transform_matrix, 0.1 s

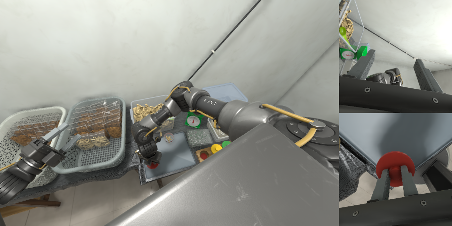R 363 -67 98, 0 0 -100, -70 -71 0, 22. L 512 167 411, 50 -86 0, 0 0 100, 75. Base. Head -30 52. Camera 115 -36 838, 53 -31 -79, -50 -87 0
right matrix: 0.713 -0.701 0.001 0.363 -0.701 -0.713 0.001 -0.067 0.000 -0.001 -1.000 0.098; gripper: 0.022
left matrix: 0.864 0.001 0.504 0.512 0.504 0.003 -0.864 0.167 -0.002 1.000 0.002 0.411; gripper: 0.075
base: 0.000 0.000 0.000
head: -0.525 0.906

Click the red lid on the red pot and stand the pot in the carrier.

right matrix: 0.713 -0.702 -0.002 0.387 -0.702 -0.713 0.000 -0.112 -0.002 0.001 -1.000 0.104; gripper: 0.000
left matrix: 0.863 0.001 0.504 0.512 0.504 0.002 -0.863 0.166 -0.001 1.000 0.001 0.411
